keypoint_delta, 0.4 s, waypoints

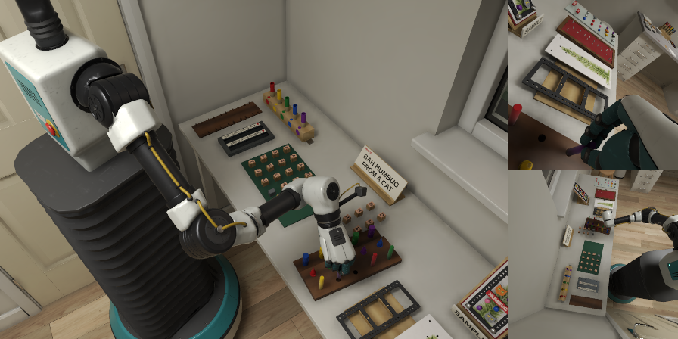R 162 996 557, 0 100 0, 33 0 -94, 2, tips 15 37 124, 24 52 125, 6 56 125, -10 40 61, -20 38 55. Base. Camera 1850, -5 74 67, 100 7 0

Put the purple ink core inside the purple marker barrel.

R492450581499501494504501507t501506498i499496499m500497499r500500501l501500500 B500500500
